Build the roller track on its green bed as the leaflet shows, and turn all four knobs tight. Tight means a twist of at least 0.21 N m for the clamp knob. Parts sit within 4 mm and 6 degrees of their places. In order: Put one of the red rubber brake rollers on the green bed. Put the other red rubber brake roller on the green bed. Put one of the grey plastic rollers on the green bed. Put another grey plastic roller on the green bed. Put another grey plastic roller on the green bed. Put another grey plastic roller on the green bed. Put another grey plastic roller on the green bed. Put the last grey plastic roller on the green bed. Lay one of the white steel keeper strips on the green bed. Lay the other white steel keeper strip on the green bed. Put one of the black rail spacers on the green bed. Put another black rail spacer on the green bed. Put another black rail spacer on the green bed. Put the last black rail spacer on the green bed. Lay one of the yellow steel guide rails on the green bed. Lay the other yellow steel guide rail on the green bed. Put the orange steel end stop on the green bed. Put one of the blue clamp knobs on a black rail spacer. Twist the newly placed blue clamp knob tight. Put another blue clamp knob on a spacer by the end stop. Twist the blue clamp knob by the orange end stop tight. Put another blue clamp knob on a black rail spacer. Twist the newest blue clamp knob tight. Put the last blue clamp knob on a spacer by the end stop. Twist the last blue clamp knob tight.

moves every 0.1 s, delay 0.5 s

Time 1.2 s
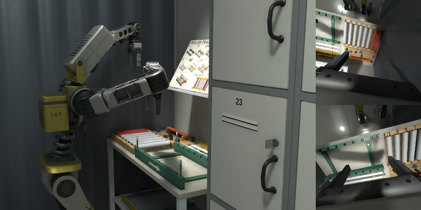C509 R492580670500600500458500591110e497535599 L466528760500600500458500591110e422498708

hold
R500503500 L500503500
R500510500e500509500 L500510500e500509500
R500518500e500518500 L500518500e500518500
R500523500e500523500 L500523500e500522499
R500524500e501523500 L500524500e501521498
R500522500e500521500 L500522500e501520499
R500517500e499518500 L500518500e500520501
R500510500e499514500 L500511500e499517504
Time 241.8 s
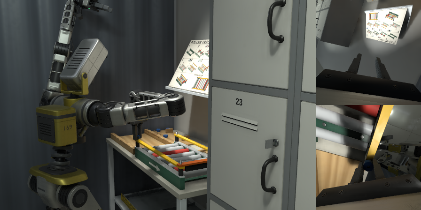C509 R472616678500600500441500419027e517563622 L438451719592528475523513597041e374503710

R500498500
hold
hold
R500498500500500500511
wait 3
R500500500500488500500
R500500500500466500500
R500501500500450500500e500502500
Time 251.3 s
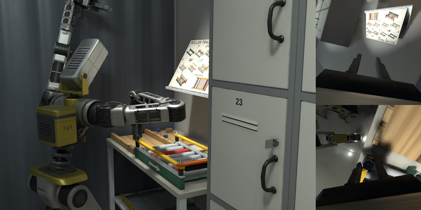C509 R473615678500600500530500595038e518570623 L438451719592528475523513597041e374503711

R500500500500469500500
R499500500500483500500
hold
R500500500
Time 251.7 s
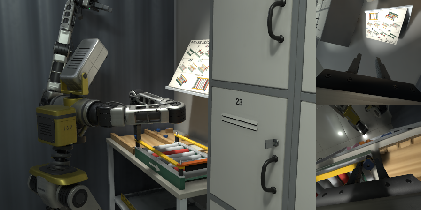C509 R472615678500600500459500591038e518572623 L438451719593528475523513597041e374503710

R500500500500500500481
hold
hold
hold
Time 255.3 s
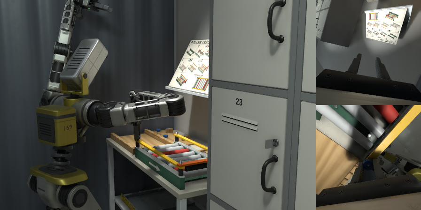C509 R472615678500600500477500403027e517564622 L438451719592528475523513597041e374503710

hold
R500501500500505500500
R500501500500508500500
hold
R501501500500503500500
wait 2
R500501500500502500511
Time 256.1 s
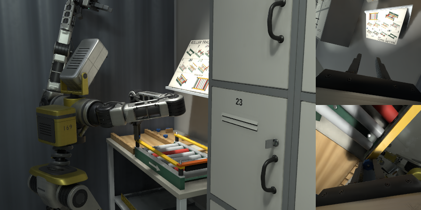C509 R472615678500600500474500404027e517564622 L438451719592528475523513597041e374503710

hold
hold
hold
R500494500
R501484500500499500500
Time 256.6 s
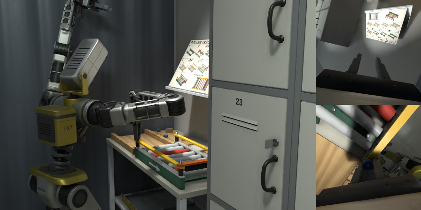C509 R472615678500600500471500404027e517564622 L438451719593528475523513597041e374503710

R501477500499496498500
R503474500499492495500
R506475502499489493500
R510478503498486492500
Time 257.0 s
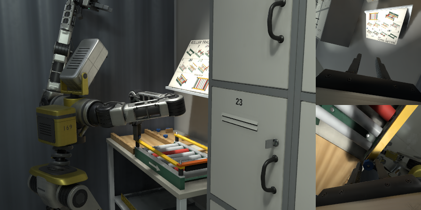C509 R472615678500600500470500405038e517563622 L438451719592528475523513597041e374503710

R516486506498485491500
R523495509499485490500
R529504513500485490500
R533512516501485491500e502507495
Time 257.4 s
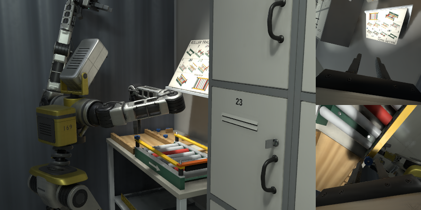C509 R473607678504600499476500403038e516559623 L438451719592528475523513597041e374503710

R537518518501485491500
R540522519502484490500
R541524520503484490500
R541524520503485491500
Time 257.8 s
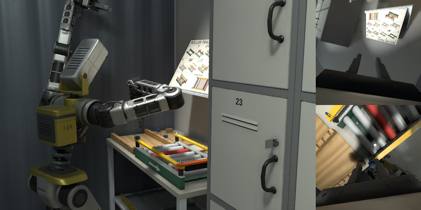C509 R482600682519598500500500400038e516557626 L438451719593528475523513597041e374503710

R535521518503488492500
R526516514503491494500
R516510509502494497500
hold
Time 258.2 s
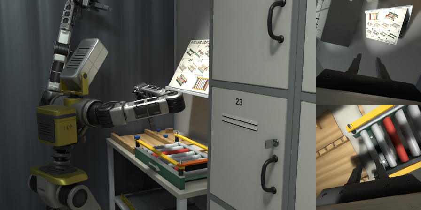C509 R498609689532594507524500403038e517563623 L438451719592528475523513597041e375503710

R501500500501499499500
R500500500
hold
hold
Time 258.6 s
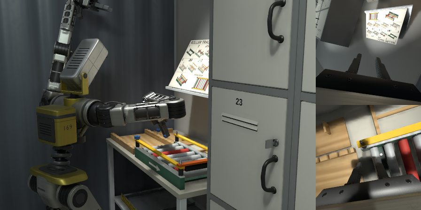C509 R512617696539591516540499408038e517568620 L438451719592528475523513597041e375503710

B500500503
B500500512
B500500525
R499500501 B500500539
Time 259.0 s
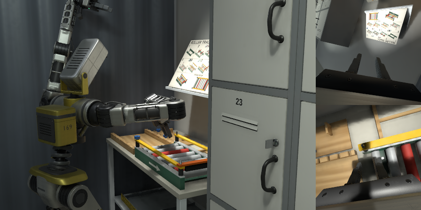C509 R513617697540590518541500409038e517568620 L438451719592528475523513597041e375503710

L499500501 B500500550
B500500559
B500500566
R499499501 B500500571
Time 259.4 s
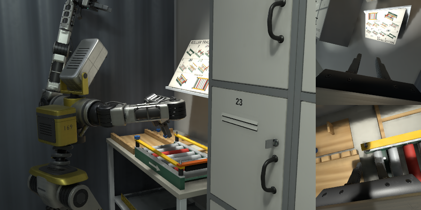C509 R512617699539590519543500410038e518568621 L436451720593528477520513597041e374503710

L499500500 B500500574
B500500574
B500500571
B500500566
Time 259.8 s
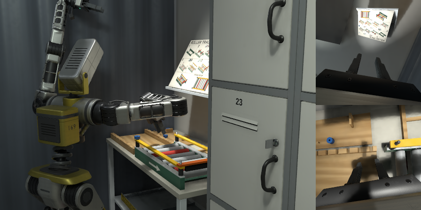C509 R503617718536590525557500418038e521568640 L425451727596528492504513599041e366503706

B500500559
B500500550
R501500499 L501500500 B500500539
B500500527
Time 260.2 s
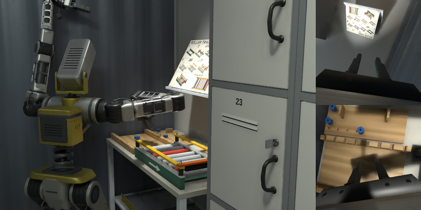C509 R483617744529590533576500435038e520568676 L405451732595528516479513597041e352503697

L501500500 B500500514
R501501500 L501500500
hold
hold
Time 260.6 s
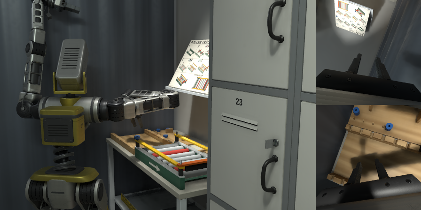C509 R467617757523590537585500448038e515568696 L393451733591528531464513593041e346503690

hold
R501500501
R506502508
R512504517
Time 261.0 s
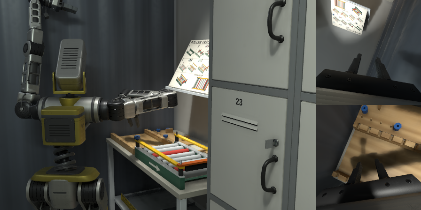C509 R465617758522590538586500450038e514568698 L391451733590528533462513592041e345503689

R519506527
R524507534
R526508537
R527508538
R527508539
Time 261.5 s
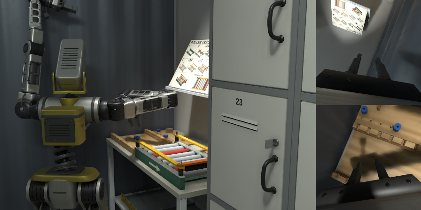C509 R467618761522590538587500450038e514569698 L391451733590528533462513592041e345503689

R527508539
R527508539e489501515
R527507538
R525507537501499500500
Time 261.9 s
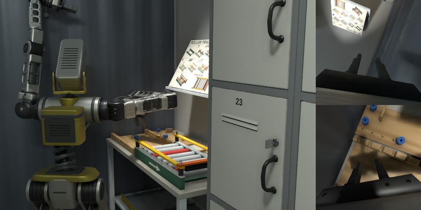C509 R478621775522590537586500450038e512571701 L391451733590528533462513592041e345503689

R523507534
R518505527
R512504519
R506504510
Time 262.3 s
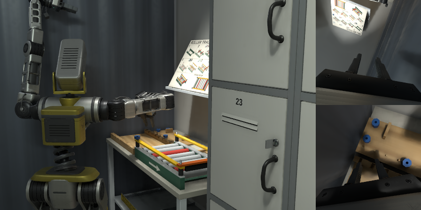C509 R490625792522590537586500450038e508572708 L391451733590528533462513592041e345503689

R502503503
R500503500
hold
hold
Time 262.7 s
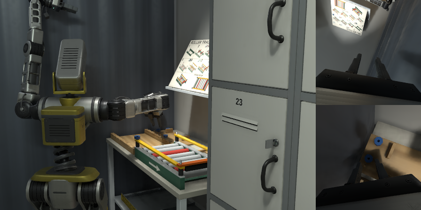C509 R499627804521590537587500450038e503574713 L391451733590528533462513592041e345503689

hold
R499505500
R499510500
R499513500
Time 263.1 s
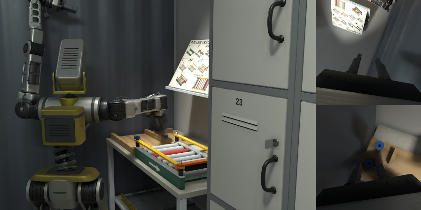C509 R500629807522590538587500451038e501575715 L391451733590528533462513592041e345503689

R500513500
R500511500
R500508500
R500504500
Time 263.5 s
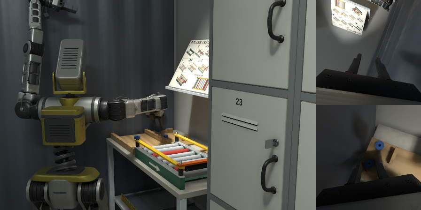C509 R500631807522590538587500450038e501576715 L391451733590528533462513592041e345503689

hold
hold
R500500500500500500462
hold
